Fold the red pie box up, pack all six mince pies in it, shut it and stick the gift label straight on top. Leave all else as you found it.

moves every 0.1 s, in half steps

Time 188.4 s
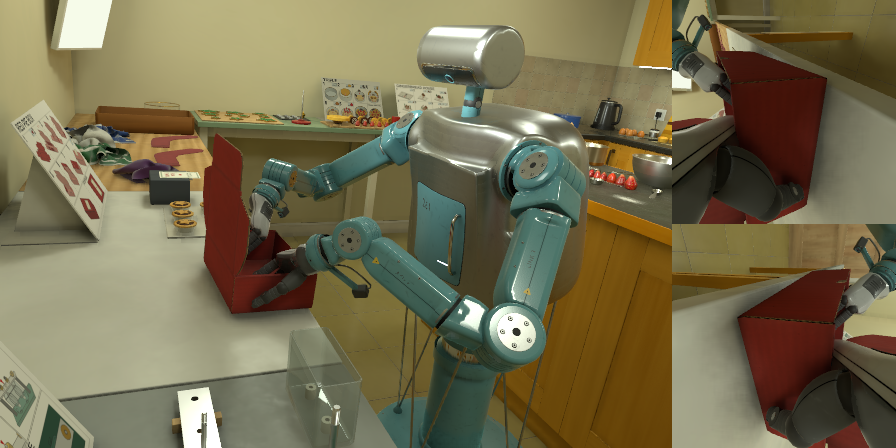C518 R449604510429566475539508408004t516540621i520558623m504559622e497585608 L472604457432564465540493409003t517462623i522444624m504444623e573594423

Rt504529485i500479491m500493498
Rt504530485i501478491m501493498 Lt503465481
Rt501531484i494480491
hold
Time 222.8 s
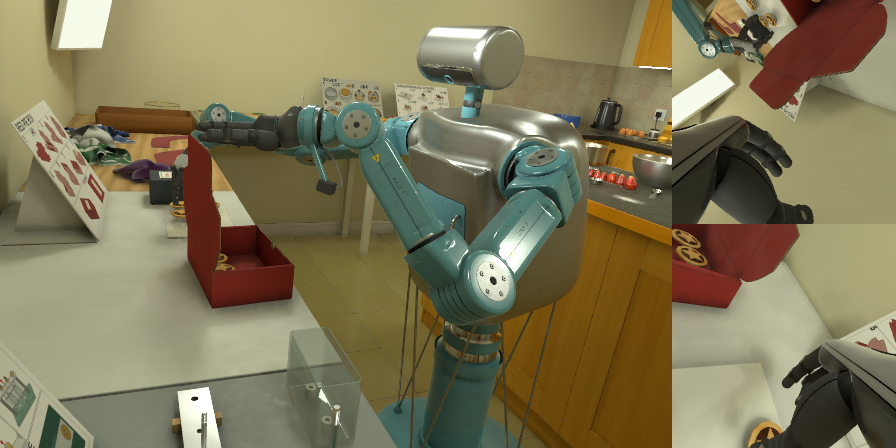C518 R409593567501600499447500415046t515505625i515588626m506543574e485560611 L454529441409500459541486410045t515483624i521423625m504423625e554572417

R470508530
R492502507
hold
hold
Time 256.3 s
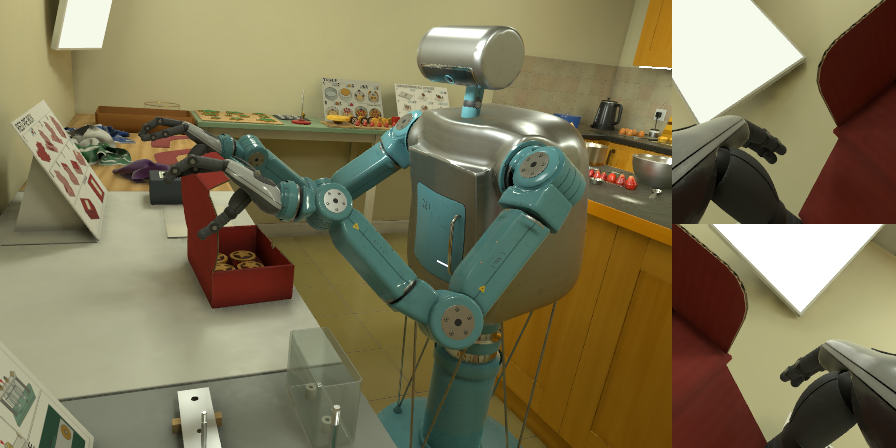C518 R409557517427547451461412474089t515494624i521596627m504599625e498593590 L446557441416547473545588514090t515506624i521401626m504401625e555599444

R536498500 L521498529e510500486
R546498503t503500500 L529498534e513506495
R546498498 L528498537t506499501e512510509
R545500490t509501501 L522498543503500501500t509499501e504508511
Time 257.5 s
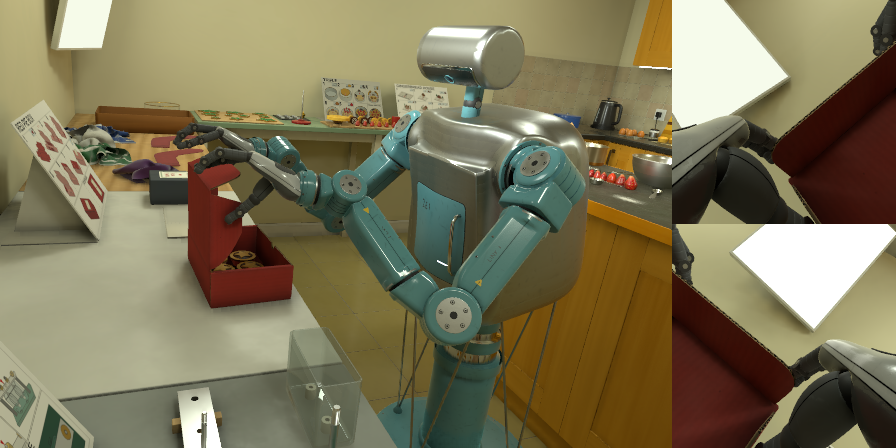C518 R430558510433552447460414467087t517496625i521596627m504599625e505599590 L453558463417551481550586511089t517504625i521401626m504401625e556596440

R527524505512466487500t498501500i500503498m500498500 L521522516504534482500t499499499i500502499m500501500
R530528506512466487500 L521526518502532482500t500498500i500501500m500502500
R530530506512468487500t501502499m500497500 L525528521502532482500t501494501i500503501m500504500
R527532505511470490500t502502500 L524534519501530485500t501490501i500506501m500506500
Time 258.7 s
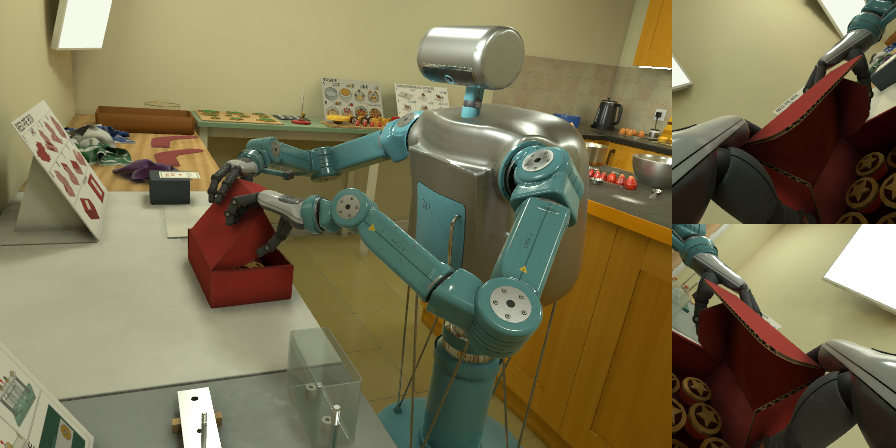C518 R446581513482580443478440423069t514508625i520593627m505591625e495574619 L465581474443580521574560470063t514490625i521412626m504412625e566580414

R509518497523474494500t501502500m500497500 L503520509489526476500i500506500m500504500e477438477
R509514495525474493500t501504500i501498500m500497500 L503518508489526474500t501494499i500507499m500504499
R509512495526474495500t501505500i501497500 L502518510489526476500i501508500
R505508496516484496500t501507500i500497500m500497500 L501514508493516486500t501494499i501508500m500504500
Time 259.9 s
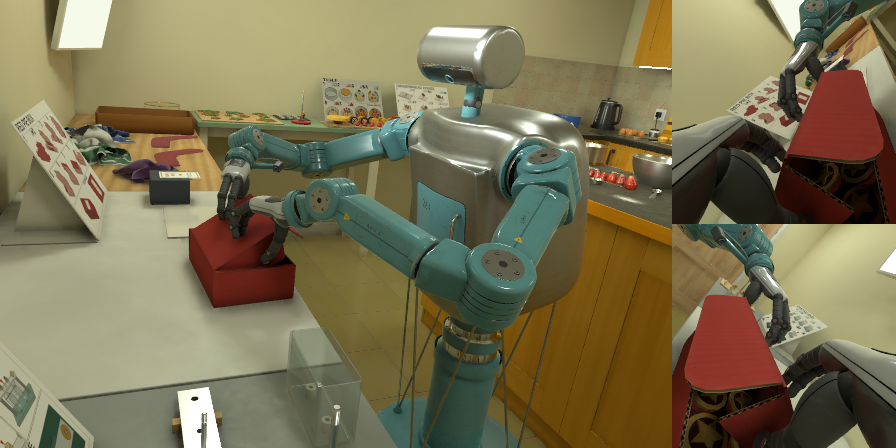C518 R449585513497591458493457410054t515515624i520586626m505581625e489570611 L467585476465591524575542449061t513491624i521414625m504417625e559567411

Rt500503500i501497500m500498500 Lt501500500m500499500
Rt500502500i501498500
R500492511498500501500t500501500i500499500m500500501
R498476524496500499500t500501500i499500500m500501500
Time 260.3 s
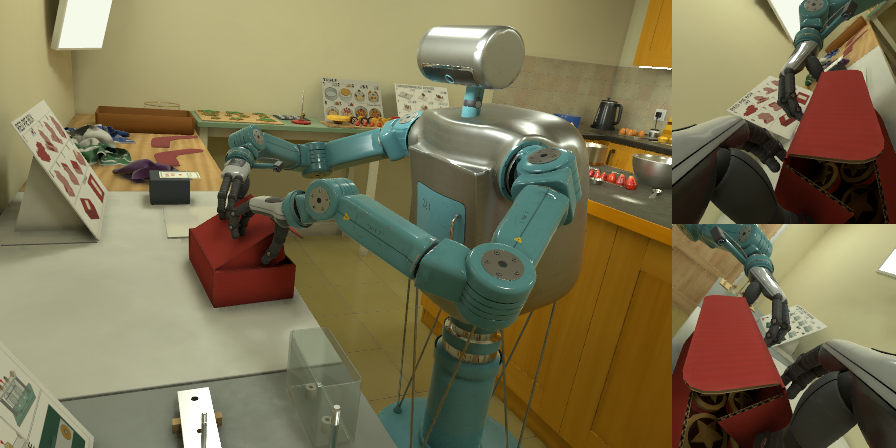C518 R449585513497590457493457410053t514514624i521585626m505579625e489570612 L467585476465591523575542449062t513492624i521414625m504416625e559567411

R500452534496510499500t501500500i499502500m500502499 Lt502500500
R507426536502524499500t501499500i500503500m500503499 Lt502499500i500501500
R513430525507532495500t501494500i500506500m500507500 Lt502498500
R515456507509532490500t500488500i501511500m500512501 Lt502496500m500501500
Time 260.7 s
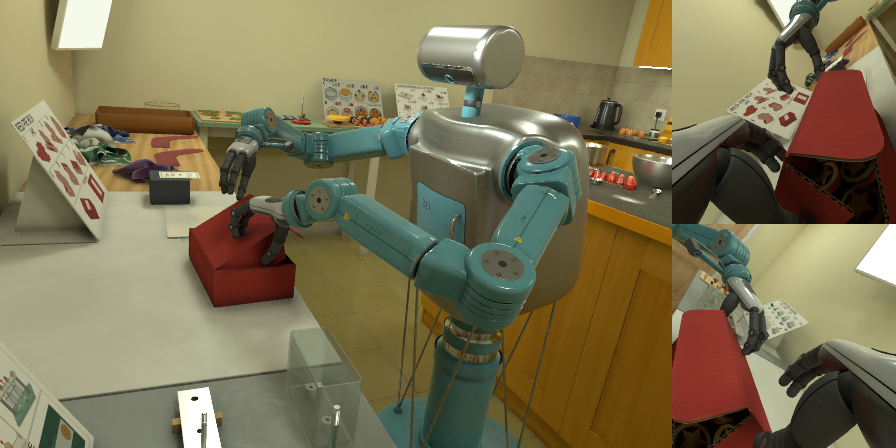C518 R450572520492591459480458412058t515513625i520588626m505582624e490564619 L467585476465591523575542449062t513492624i521413625m504416625e559567411

R514480493512530485500t500483500i500513500m500516501 Lt502495500i500503500m500502500
R515492488510530481500t500481499i500511499m500518500
R515498484510530480500t500485499i500509498m500514500 Lt501497501
R515500482510530480500 Lt501498501
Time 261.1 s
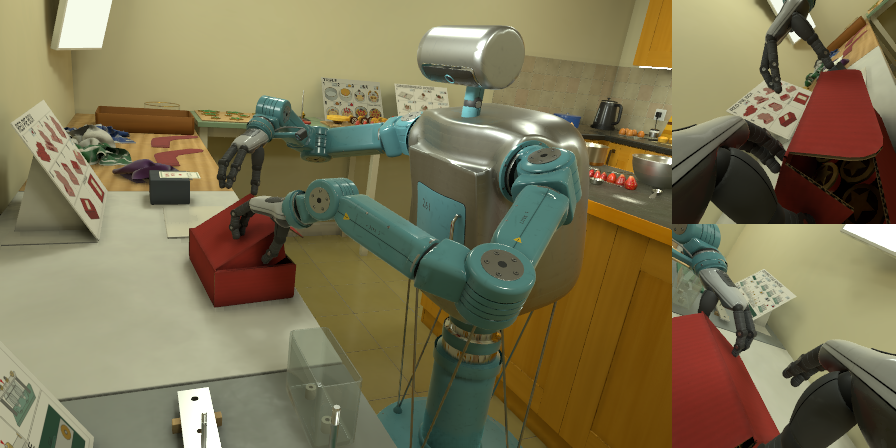C518 R453570518495594468456469416096t515492624i521603625m505602625e488560617 L467585476465591523575542449060t514491624i521413625m504418625e559567411

R516502479511530479500 Lm500499500
R517502481511530479500 Lt501499500i500502500
R517502481510530480500i500499500
R516502479510530481500 Lt501498500
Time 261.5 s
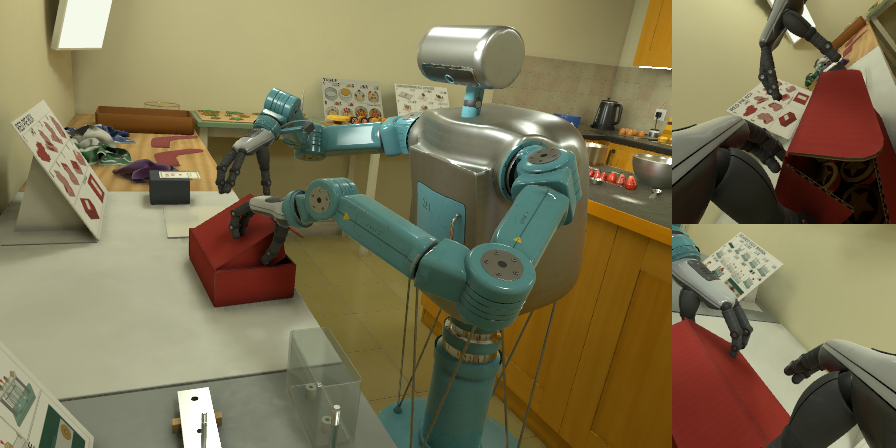C518 R457570515503597475435483426096t515489623i521605624m505605625e484558610 L467585476465591523575542449061t514491624i521414625m504417625e559567411

R516504479512530481500e481482458 Lt501497500m500501500
R516504479511530479500
R514508480510528480500 Lt501498500
R515516477508526482500t500502501i500499501
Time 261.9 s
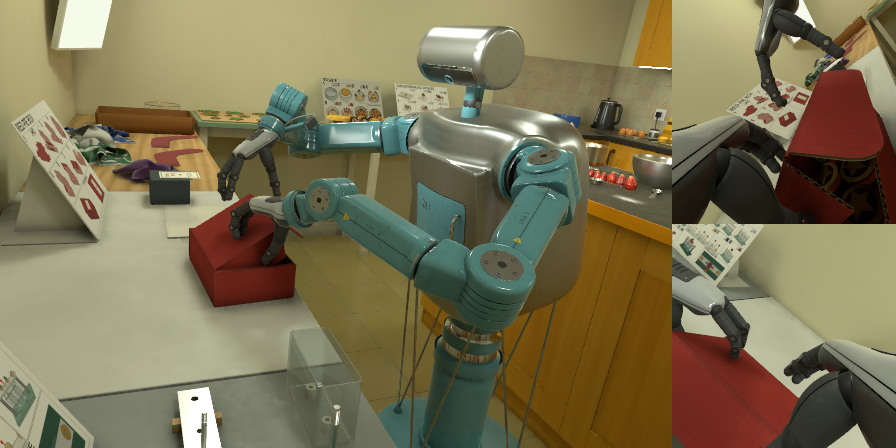C518 R461571510513597482419500442096t515489623i521605624m505605625e481555600 L467585476465591523575542449060t514491624i521413625m504418625e559568411

R514530474507518489500t500504501i500496501m500495500 Lt501499500m500499500
R509546473t500505501i500495501
R506548481498500505500t500507501i500493501m500490500
R502534493492498518500t500506500i500495500m500495500 Lt501499500
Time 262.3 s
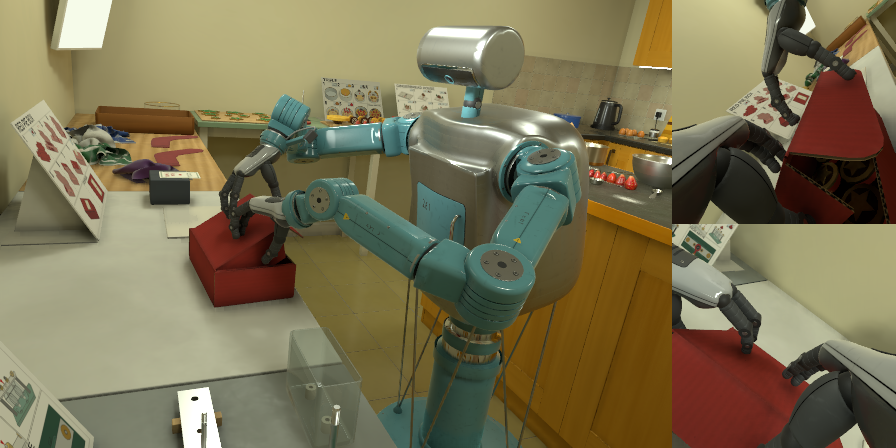C518 R463579505515597483415504448091t515494624i521599625m505600625e480558595 L467585476465591523575542449061t514491624i521413625m504417625e559568411

R500522500487498524500t500503500i500495500m500495500
R500518500486498526500t500501500i500501500m499500500
R497516499485496524500t500506501i500498501m500498500
R496512499488496519500t500508501i500496501m500497500 L500500500
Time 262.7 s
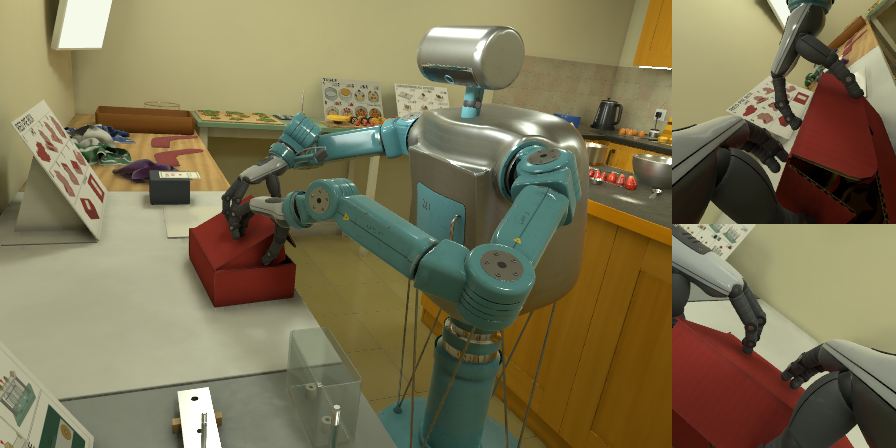C518 R462583505498596473417484447086t516496624i521597626m504596625e483563601 L467585476465591523575542449062t514492624i521414625m504417625e559568411

R493508498490496519500
R492508496490496519500
R495506498492496513500t499505501i500498500m500498500
hold
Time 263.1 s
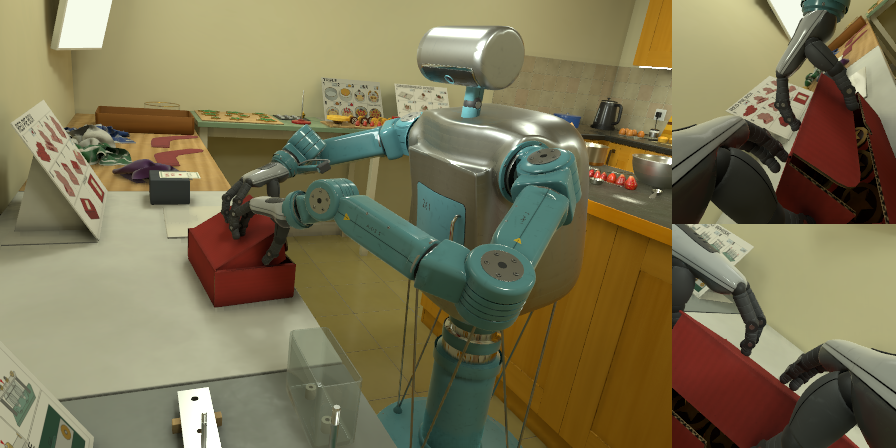C518 R461584504488593467421470447076t516502625i521591626m504593625e485567604 L467585476465591523575542449062t514492624i521414625m504417625e559568411

hold
Rt500504500
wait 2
Rm500499500
Ri500499500
hold
Rt500504500m500499500
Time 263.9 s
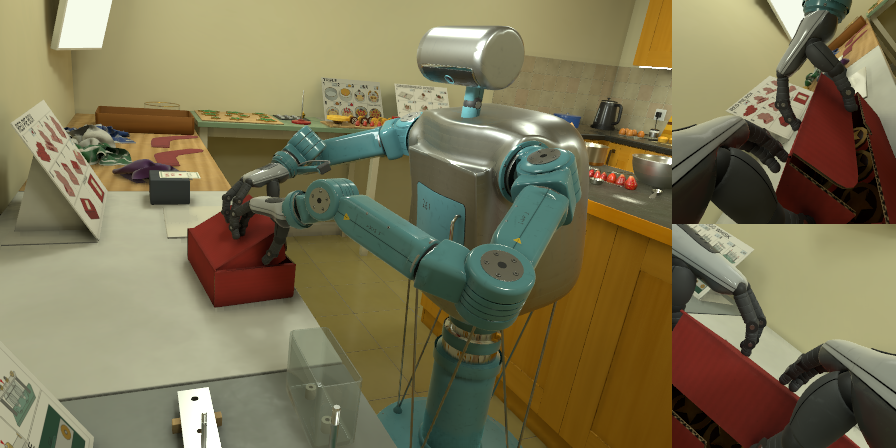C518 R461584504487593466421470446072t515503625i520590626m504591625e485567605 L467585476465591523575542449062t514492624i521414625m504417625e559568411

hold
hold
R496502501i500499500m500499500
R495504504498498501500t500504500
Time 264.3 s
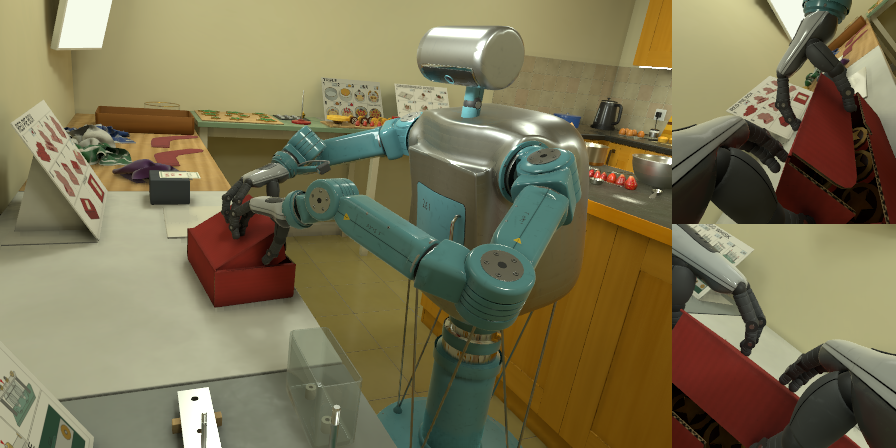C518 R461584504487593466421470446071t516504625i521590626m504590625e485567605 L467585476465591523575542449062t514492624i521414625m504417625e559568411

R498510507497496503500
R505518507496498506500i500498500m500498500
R506516506t498503500 L508488497501496502500t500499500i500501500
R506510504501500497500i500497500m500497500e499496504 L518468491504492505500t500501500i500499500
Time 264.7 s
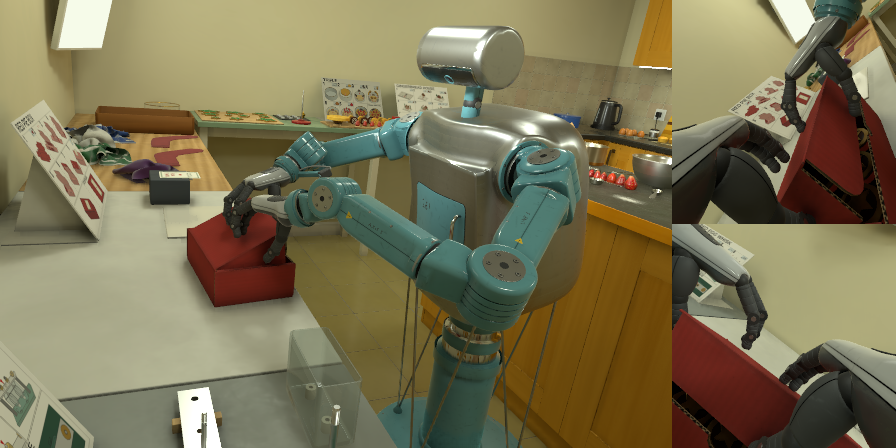C518 R461586505485592464423466446070t516506625i521590626m505592625e487569607 L468583476464590523576543451060t514491624i521415625m504417625e560568411

R505504502504500492500 L528444483503482503500t500503500i500497500m500497500
R507504502505500492500t499502500 L531430480499474498500t501498500i500502500m500501500
R510512505507500489500t500501500i500499500m500498500 L529436475492478490500t501492500i500509500m500507500
R513522508509500484500t501500500i500501500m500499500 L524458468488490483500t501487500i500513500m500512500
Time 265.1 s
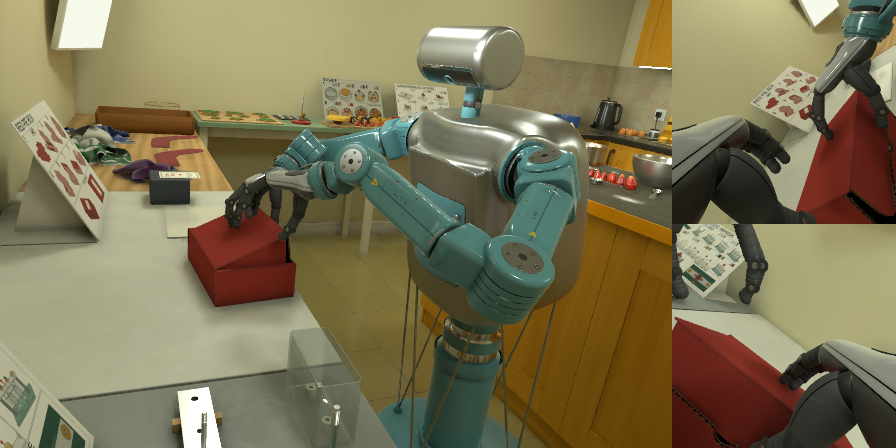C518 R463587506491594467421473445071t515506625i521590626m505594625e486567607 L474571471464592516583540461053t515488624i521419625m504420625e562563408

R511528507509500484500t501499500i500502500m500501500 L520478461484504480500t500488500i500513500m500512500
R510530505506500487500t501497500i500503500 L518492455483512476500t500489500i500511500m500510500
R508530504505500490500i500501500 L518500451482514475500t500492500i500504500m500504500
R505530502504500492500t500498500i500499500 L516502451480514475500t500498500i500504500m500504500e498462494
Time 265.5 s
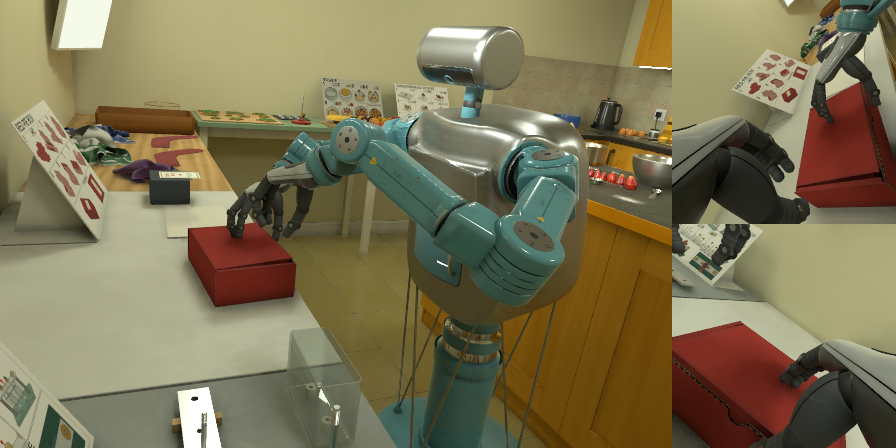C518 R465592507498595470419481444076t516504625i521592626m505597625e486568607 L479570461481598506585520451030t515475624i521430625m504431625e562555405

R503522501i500498500 L516502451480514475500t500498500
R502514499503500497500m500496501 L516500451482514475500t500498499m500501500
Rm500495501 L511502466487510481500t500499500i500500501
Rm499494501 Lt500498500i500501500
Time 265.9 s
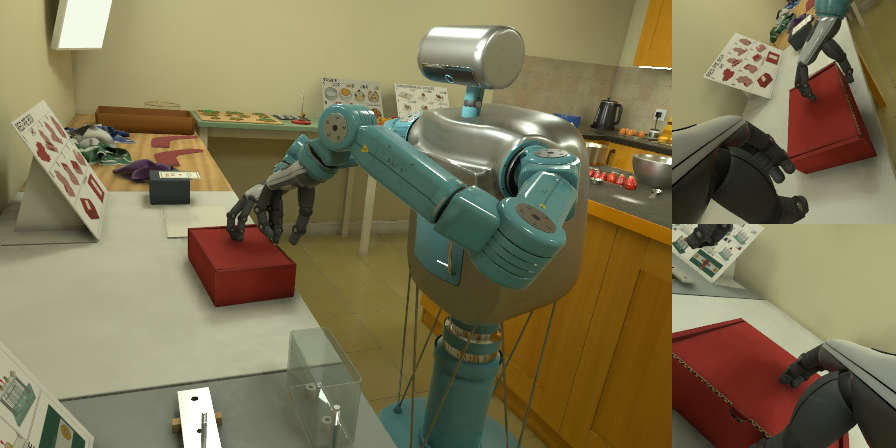C518 R465593507498596471419481444076t516503625i521591626m505597625e487568607 L483570452495600496582502443027t515474624i521432626m504432625e561549405

L499500498t500495499i500503499m500502500
Rm499494501 Lt500499500i500501499m500501500
Rm499493501 Lt500501500i500499500
hold
Li500499501
Rm500492501 L498502501
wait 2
Rm499491501
hold
Rm499491501
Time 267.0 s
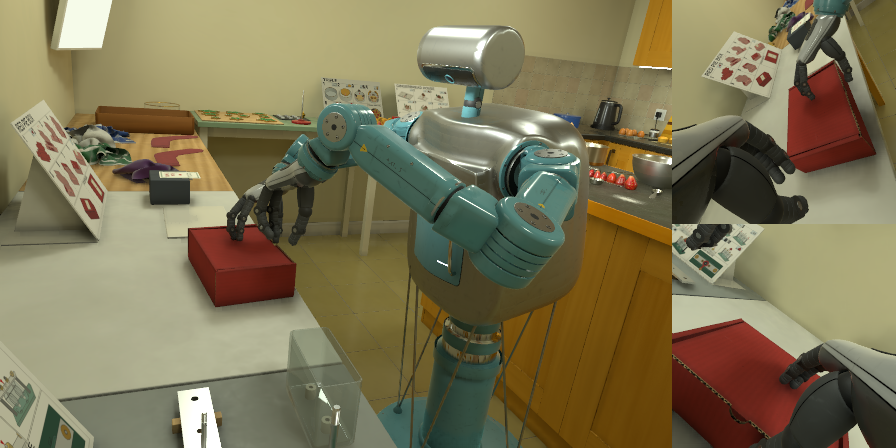C518 R464593507497595470419480444075t516503625i521591626m505596625e487568607 L483570452495600496582501443026t515474624i521432626m504433625e561549405

R505502502503500497500t499502499i500499499m499493500
R509474501506498504500t499508500i500493500m499489500
R511452500510496516500t499510500i500491500m500488500
R515448499511492526500t500511500i500489500m500488500
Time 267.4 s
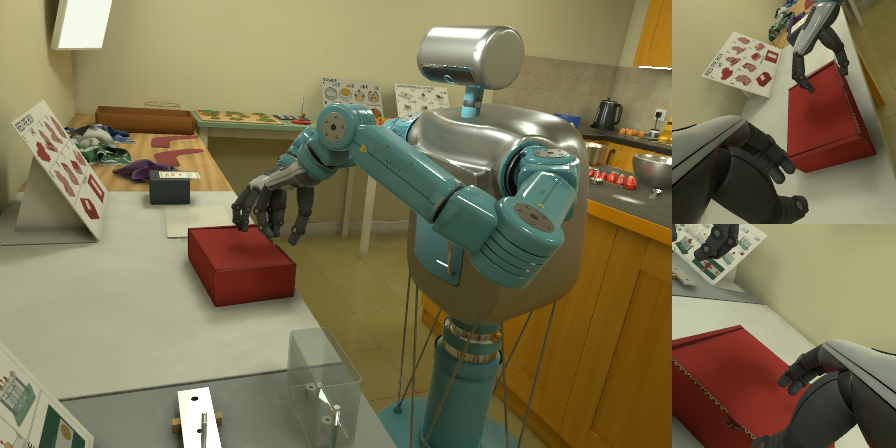C518 R466586508490596475422477442059t515511625i521583626m504585626e485566606 L482570452495600496582501443026t515474624i521432626m504433625e561549405

R510462509511494530500t500510500i500490500m500488500
R496472536508502529500t500509500i500489500m500488500
R478480563503510526500t500509500i500488500m500488500e513482553
R464486583499516522500t500510500i500493500m500494500e526482578
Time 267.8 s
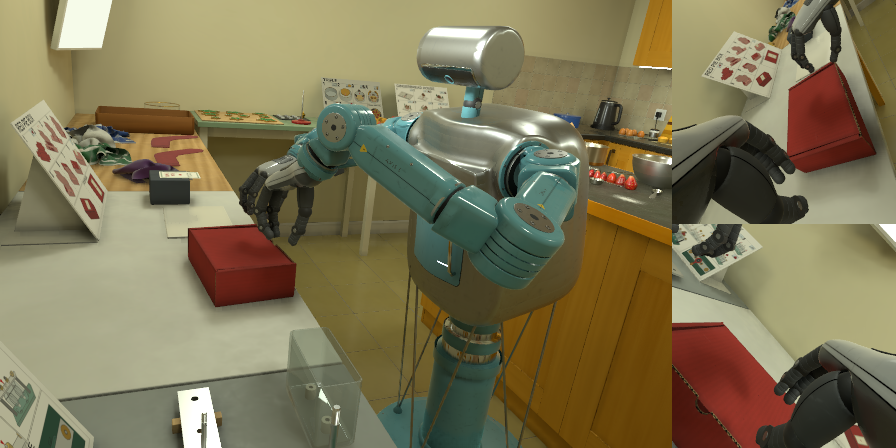C518 R463581517470593479427464443034t515521625i521570626m504570626e485562610 L482570452495600496582502443026t515474624i521432626m504433625e561549405

R458490594496518518500t500503500i500495500m500495500
R455492599496518518500t500504500
R453494600496518518500t500503499i500495499m500497499
R453494600494520519500t500503500i500499500m500499500
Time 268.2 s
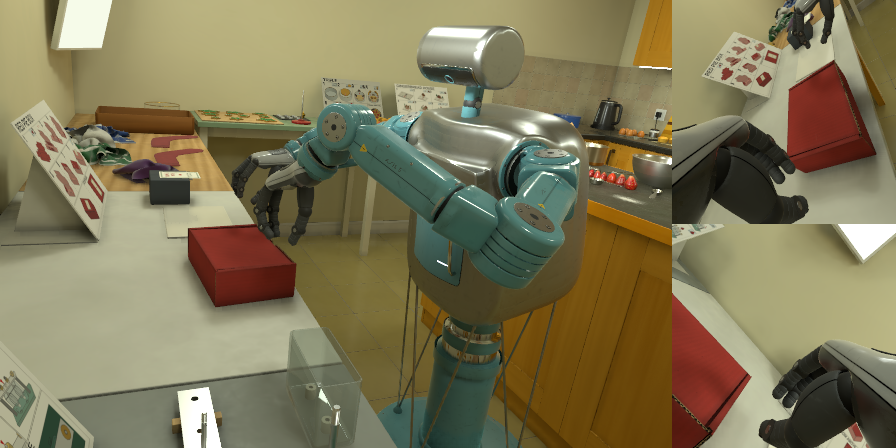C518 R452579538455587481425452454024t515527624i521565625m504566625e495559629 L482570452495600496582502443026t515474624i521432626m504433625e561549405

R453494600493520517500t500501500
R453494598495520517500
R453496598496520518500
R453498600496520518500
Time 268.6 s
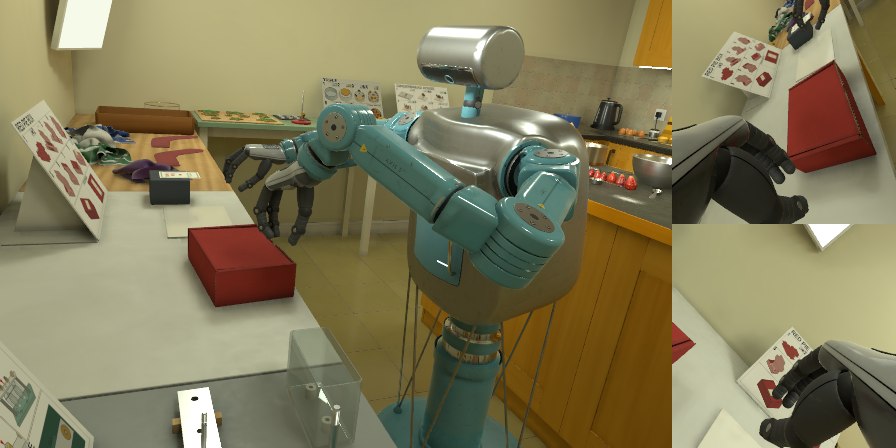C518 R442577559442580486427440467024t515527625i521566626m504567626e508553643 L482570452495600496582502443026t515474624i521432626m504433625e561549405

R455500599495516517500
R455504599497512516500
R453508600497508516500
R453510600499506515500
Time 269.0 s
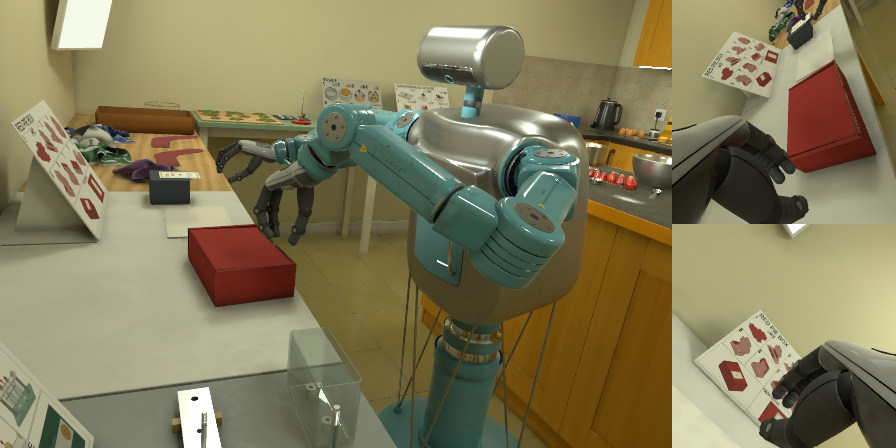C518 R431578580432572489432431475024t515527625i521566626m504566626e519544651 L482570452495600496582502443026t515474624i521432626m504433625e561549405

R456512601499504515500
R456514601498504513500
R456516601498506513500
R455516599499506515500
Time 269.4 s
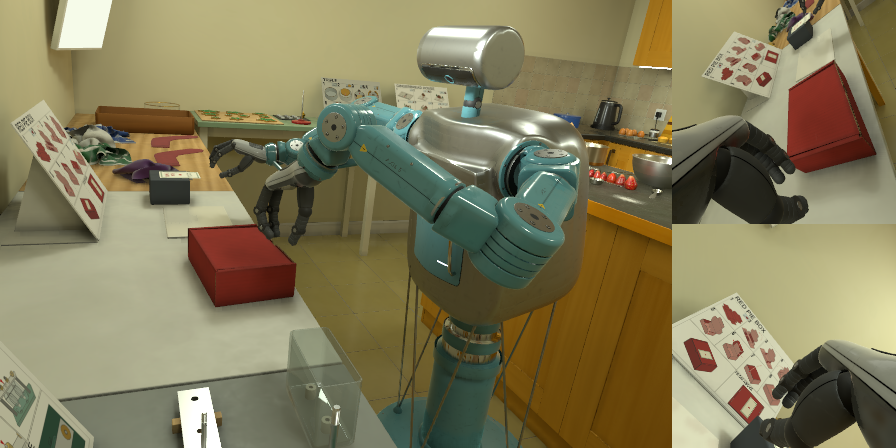C518 R421580602424565491439424477024t515527625i521566626m504566626e524538654 L482570452495600496582502443026t515474624i521432626m504433625e561549405

R455516599499506515500
R455516599499504515500
R454524595498504513500
R453540587
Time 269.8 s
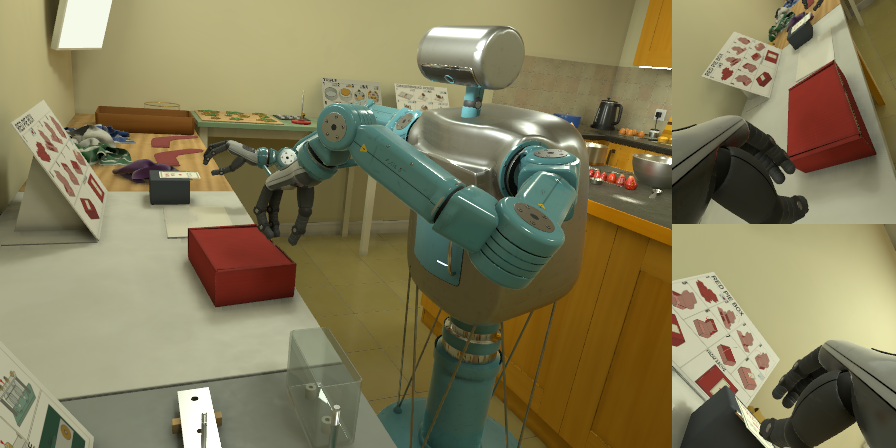C518 R411585622418557492446419479024t515527625i521566626m504566626e523541653 L482570452495600496582502443026t515474624i521432626m504433625e561549405

R458546566499502504500
R477528536
hold
hold
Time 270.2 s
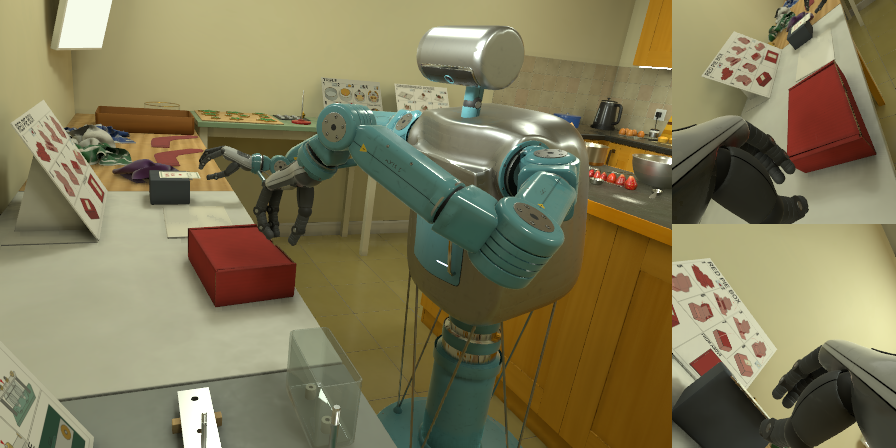C518 R407590629417556493447418480024t515527625i521566626m504566626e519547651 L482570452495600496582502443026t515474624i521432626m504433625e561549405

hold
R487506494
R476508487
R469506486
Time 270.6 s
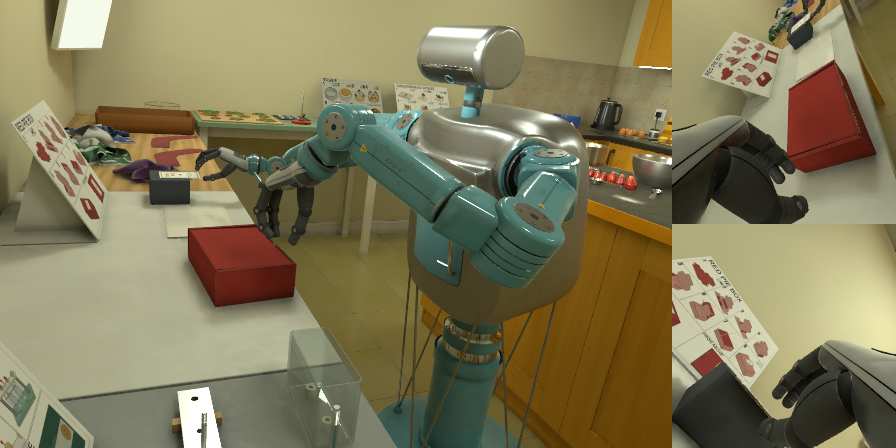C518 R404591627417556493447418480024t515527625i521566626m504566626e518549650 L482570452495600496582501443026t515474624i521432626m504433625e561549405

R471502489
R483498493
hold
R499500498
Rt500503500i500495500m500496500
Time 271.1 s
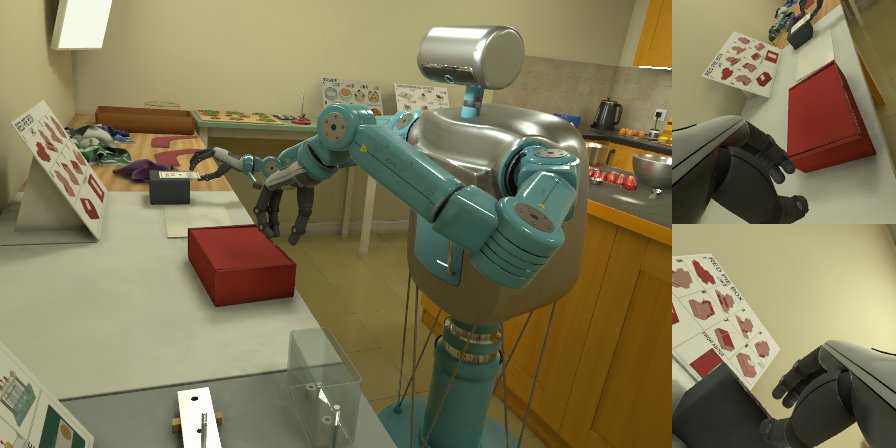C518 R401591626417556493447418480024t515527625i521566626m504566626e515552648 L482570452495600496582501443026t515474624i521432626m504433625e561549405

Rt500506500i500493500m500494500
Ri500493500
Rt500505500i500492500m500494500
Rt500505500i500493500m500494500
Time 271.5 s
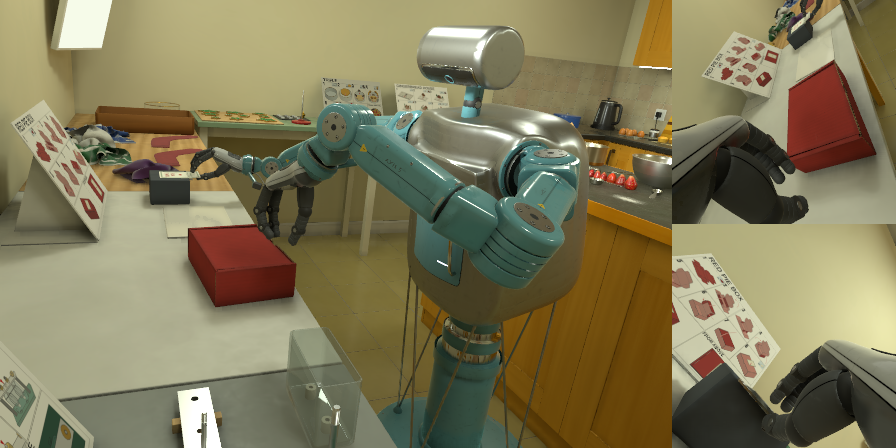C518 R401591626417556493447418480012t515533625i521559626m504560626e515552648 L482570452495600496582501443026t515474624i521432626m504433625e561549405

Rt500505499i500492499m500494499
Rt500505500m500494500
Rt500505500m500494500
Rt500506498i500494498m500498499
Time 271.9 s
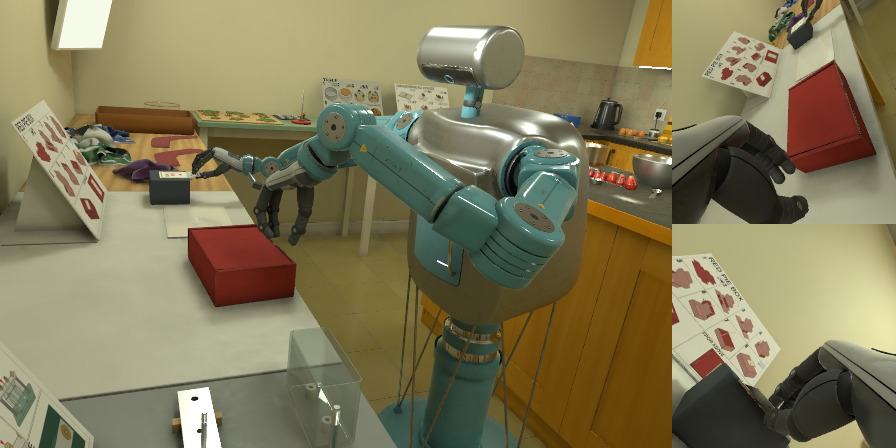C518 R401591626417556493447418480001t516537625i521553626m504553626e515552648 L482570452495600496582501443026t515474624i521432626m504433625e561549405

Rt502521491i499484493m500495496
Rt504533482i498475487m501491493
Rt505535480i497473485m501490494
R503500501i495471484m501490494
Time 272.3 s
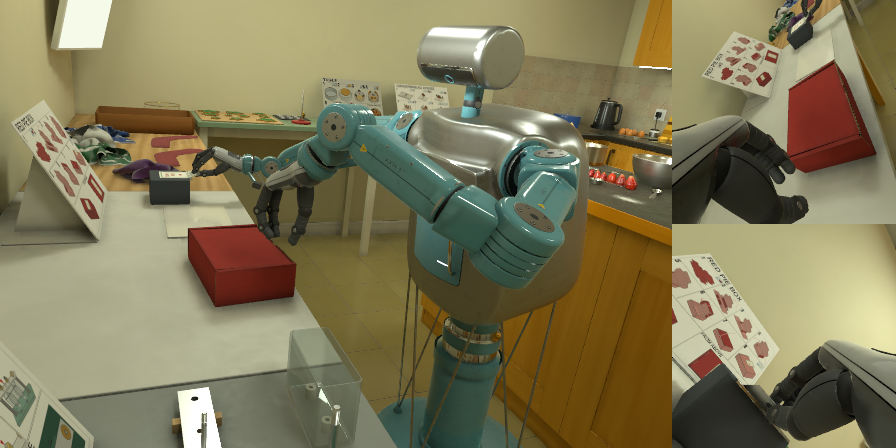C518 R400590626417555493447418480000t516541623i521552626m505551624e515552648 L482570452495600496582501443026t515474624i521432626m504433625e561549405

R511488502t504533481
R521472505
R529456504m499490495
R525446499
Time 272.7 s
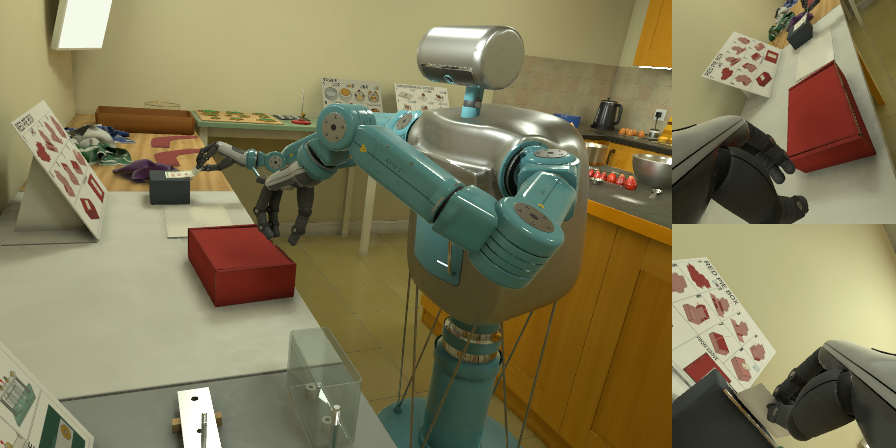C518 R404585627417555493447418480000t515542623i521550625m506552624e519547651 L483570452495600496582502443026t515474624i521432626m504433625e561549405

R521432482
R520422467
R514446474
R505480490
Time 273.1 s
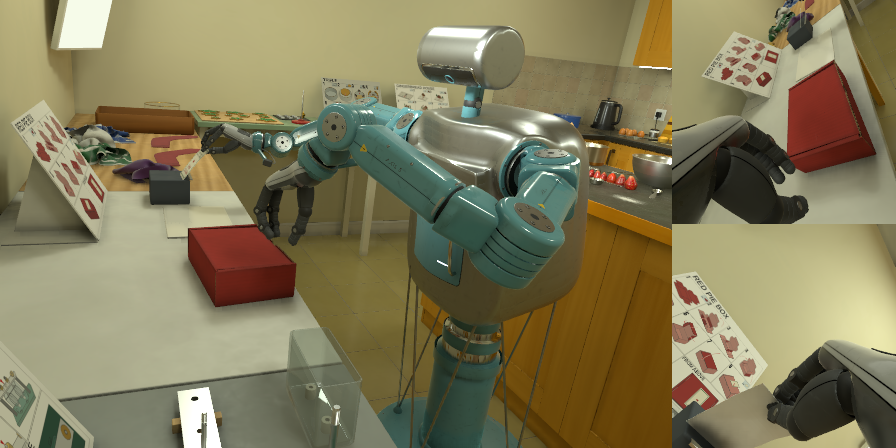C518 R408571622417556493447418480000t515542623i521550625m505552624e524539653 L483570452495600496582502443026t515474624i521432626m504433625e561549405

hold
hold
hold
hold
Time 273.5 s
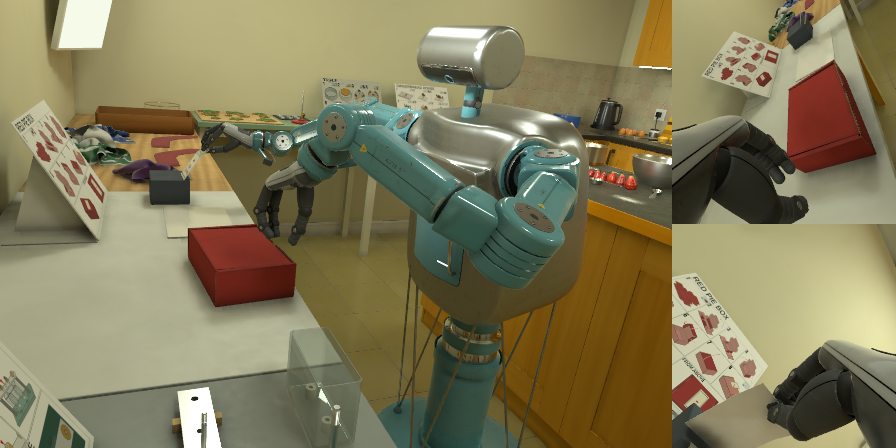C518 R408571622417556493447418480000t515542623i521550625m504552624e524539653 L482570452495600496582501443026t515474624i521432626m504433625e561549405

hold
hold
R498500501t506532481m500488494
hold
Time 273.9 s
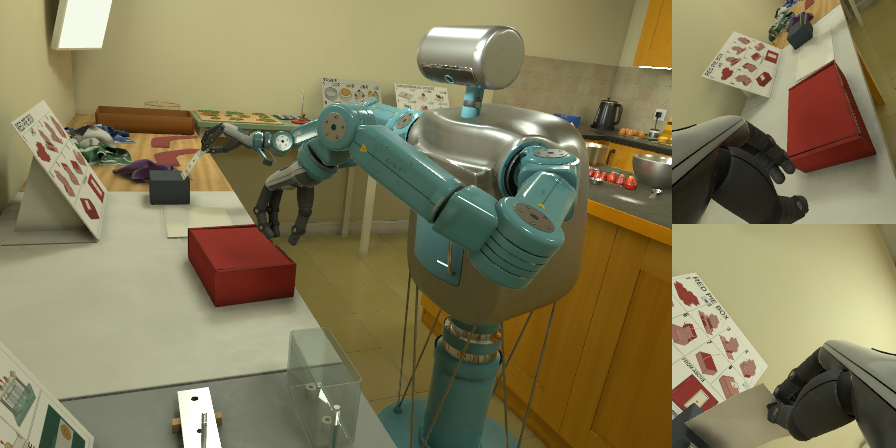C518 R408571622417556493447418480000t515542623i521550625m504552624e524539653 L482570452495600496582501443026t515474624i521432626m504433625e561549405

hold
hold
R519498459500498500500 L471508515
R536494419500496500500 L444514529
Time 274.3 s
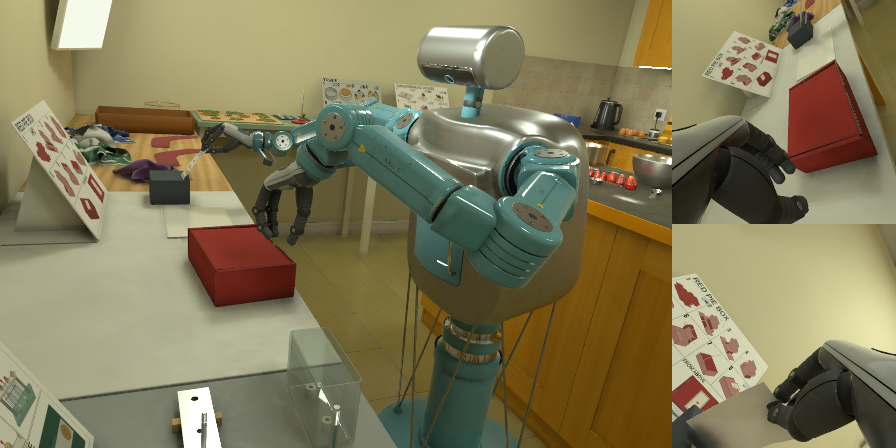C518 R409571619417555492447418480000t515542623i521550625m501551624e524539654 L480570453495600496582502443026t515474624i521433626m504433625e559549406

R543492401500494500500 L431518533
R543492401500494500500 L436516530
R543492401500494500500 L461510521
R543492401500494500500
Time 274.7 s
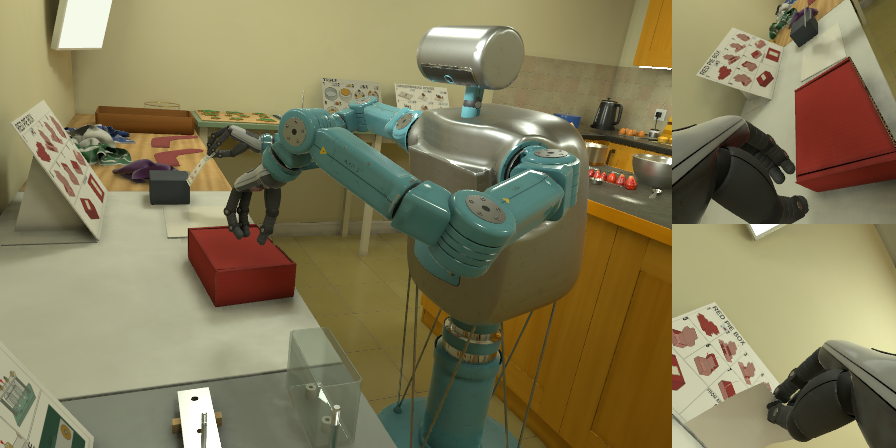C518 R418569598417555489448418478000t515542623i521550625m501551624e523539653 L468574459496600496582501443026t515474624i521433626m504433625e548550414

R545492401500494500500i497472483m503490494
R545492401500494500500
R543492401500494500500
R541492402500494500500
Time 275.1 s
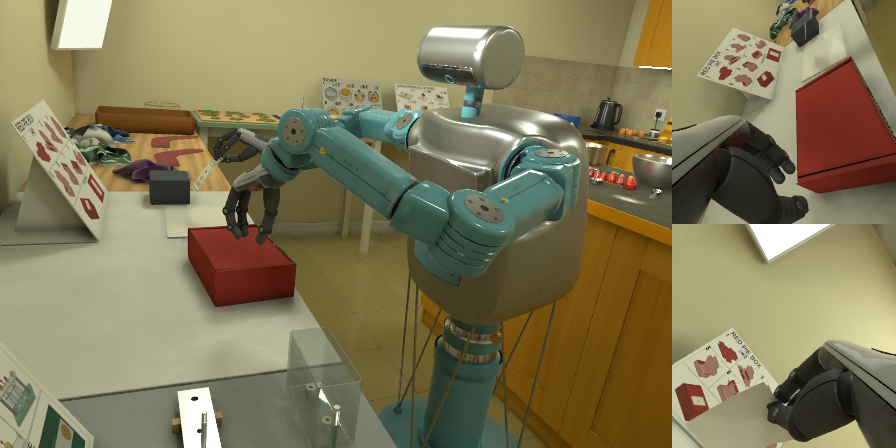C518 R427568580418556487448418476000t515542623i521550625m501551624e518545651 L468574459495600496582501443026t515474624i521433626m504433625e548550414

R540494400500494500500
R540496400500494500500
R538496399e443564444
R535498398e438566429
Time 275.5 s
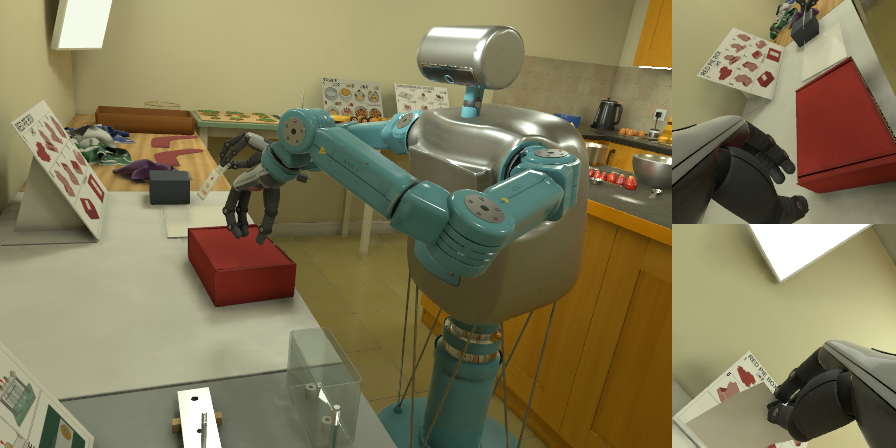C518 R437567556419556483449418474000t515542623i521550625m501551624e508558642 L468574459495600496582501443026t515474624i521433626m504433625e548550414

R535500398e438568416
R535504398e442568406
R535504398e449562395
R535502396e457554388
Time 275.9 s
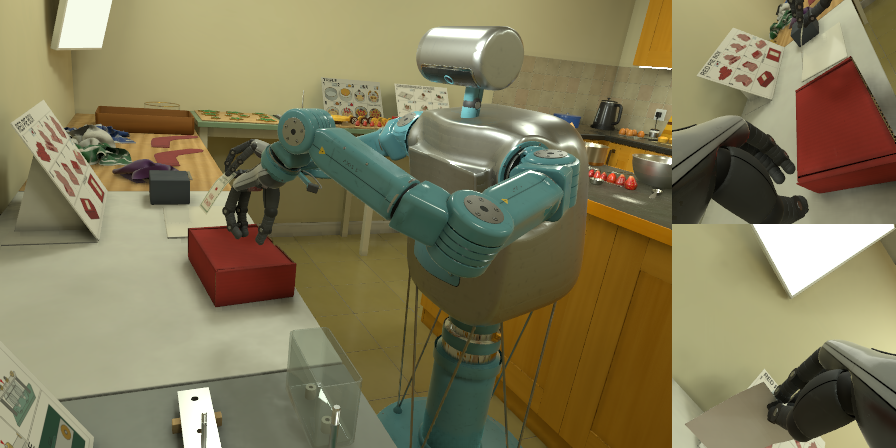C518 R443567537419556483449418474000t515542623i521550625m501551624e496572622 L468574459495600496582501443026t515474624i521433626m504433625e548550414

R535502396e467546384 L500500500
R535502396e474538382
R535504398e483530383
R533504399e491522386
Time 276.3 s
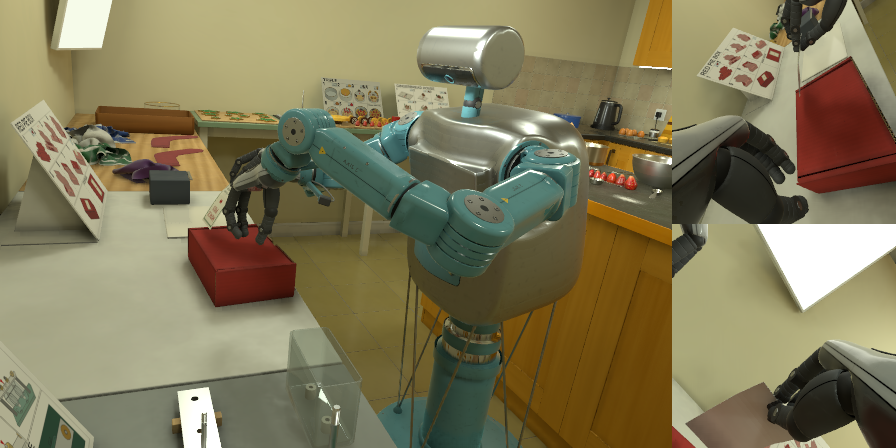C518 R452568513419556484449418474000t515542623i521550625m501551624e490581597 L468574459495600496582501443026t515474624i521433626m504433625e548550414

R531510404e500518396
R529518417e507516413
R530534455e514520457
R530548494499500503500t506532482i497471483e519526499
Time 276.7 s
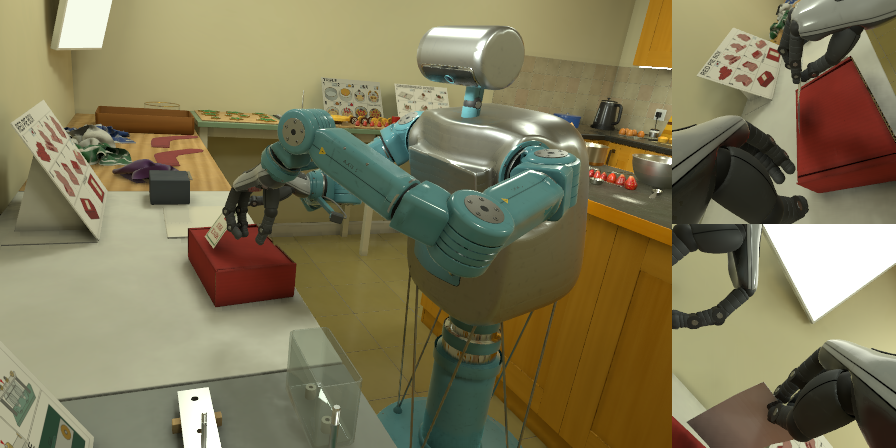C518 R459572496419556484449418474000t515542623i521550625m501551624e492584580 L468574459495600496582501443026t515474624i521433626m504433625e548550414

R531554516496498506500e523530522
R532556518495498508500e524532525
R529560515496500508500e525530523
R523558511496500508500e523526517
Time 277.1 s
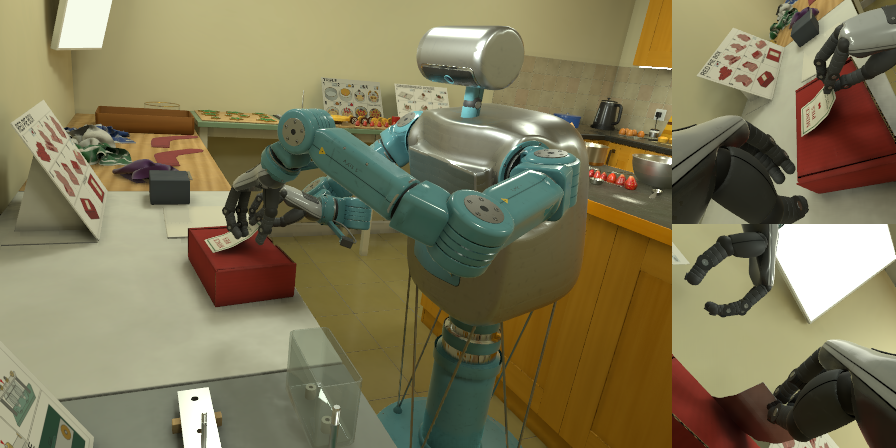C518 R465583500416551482454415476000t515542623i521550625m501551624e496591584 L468574459495600496582501443026t515474624i521433626m504433625e548550414

R513538506498500505500e514516510
R505516502e505506502
Rt505532482i497471482m503489495
hold
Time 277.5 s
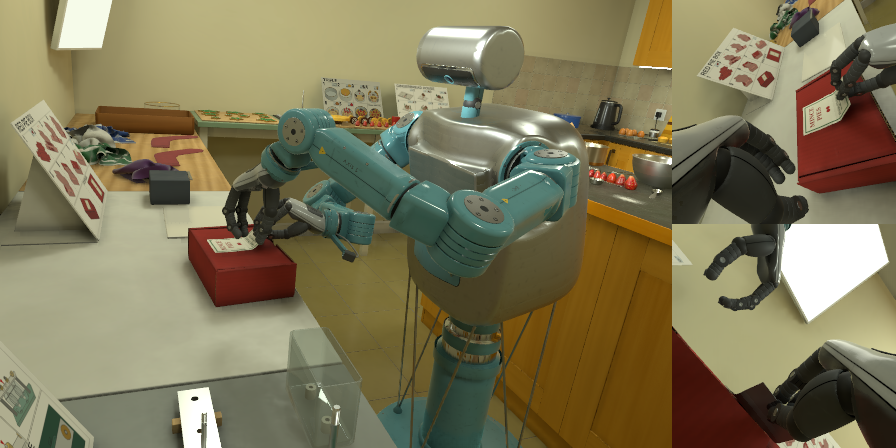C518 R467588500415549481456413477000t515542623i521550625m501551624e498593586 L468574459495600496582501443026t515474624i521433626m504433625e548550414

hold
hold
hold
L479510535
